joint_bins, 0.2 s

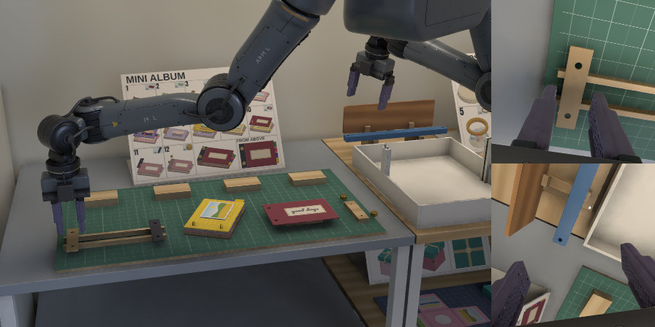R joints -31 -3 4 142 2 -101 -97, 278 -262 192, 18 0 -98, -98 0 -18, 94. L joints 27 13 34 56 51 -83 61, 444 576 54, 0 0 -100, -54 -84 0, 35. Torso joints 663. Base. Camera -705 1205 702, 65 -66 -37, -71 -70 -1

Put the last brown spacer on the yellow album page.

128 128 128 128 128 128 128 255 129 127 131 125 126 131 129 95 128 128 128 128
